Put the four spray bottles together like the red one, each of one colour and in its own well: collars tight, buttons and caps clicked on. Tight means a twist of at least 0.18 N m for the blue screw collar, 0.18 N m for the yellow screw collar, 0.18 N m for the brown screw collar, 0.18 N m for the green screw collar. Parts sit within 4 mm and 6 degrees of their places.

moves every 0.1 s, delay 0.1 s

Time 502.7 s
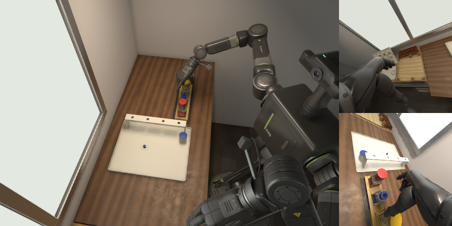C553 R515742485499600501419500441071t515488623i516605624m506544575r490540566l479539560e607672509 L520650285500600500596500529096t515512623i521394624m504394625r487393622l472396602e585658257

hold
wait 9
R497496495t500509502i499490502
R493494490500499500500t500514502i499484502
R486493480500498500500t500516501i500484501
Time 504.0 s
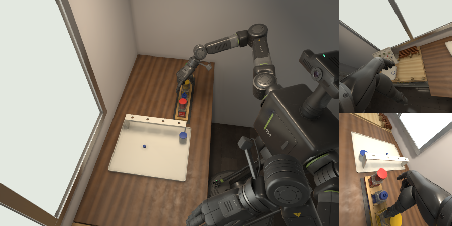C553 R514741484499600501419500441063t515493624i515599625m506544574r490540566l479539560e605672509 L520650285500600500596500529096t515512623i521394624m504394625r487393622l472396602e585658257

R479495472500498500500t500511500i500488500
R472499463500498500500t500510500i500488500
R469503459500498500500t500512500i500488500
R468506457500497500500t500511500i500488500
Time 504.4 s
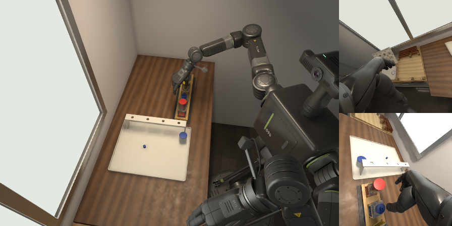C553 R505740472500600500421500438038t515509625i515580625m506544574r490540566l479539560e592674509 L521650285500600500596500529096t515512623i521394624m504394625r487393622l472396602e585658257

R469508459500497500500t500510500i500495500
R469509458500497500500t500509500i500495500
R469509458500497501500t501501499i501495499
R469510458500498501500t501511497i502483496m500500498r500500498l500500498
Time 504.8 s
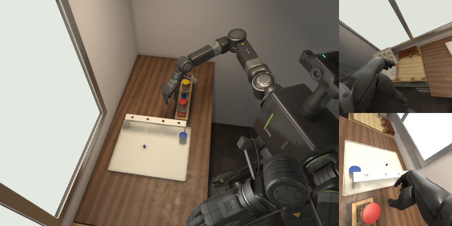C553 R492744455500600500424500435021t515522625i515572625m506544574r490540566l479539560e574681506 L520650285500600500596500529096t515512623i521394624m504394625r487393622l472396602e585658257

R470511459500498501500t500500499i500499500m500500501r500500501l501500500
R470513459500497500500t501511499i501493499m500500499r500500499l500500499
R470514460t500497502i499507502m500500501r500500501l500500501e460518477
R471515460500498501500t500503500i500498500e461515474
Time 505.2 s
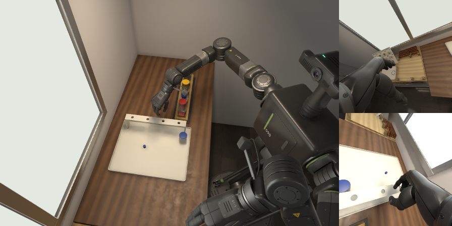C553 R479750438501600500427500432010t516529623i516563624m506544573r490540565l479539559e556690497 L520650284500600500596500529096t515512623i521394624m504394625r487393622l472396602e585658257

R471518460500497501500t499496501i498506501
R473521463501497501500i499504500
R474525465501498501500
R477529468500498501500i500501500
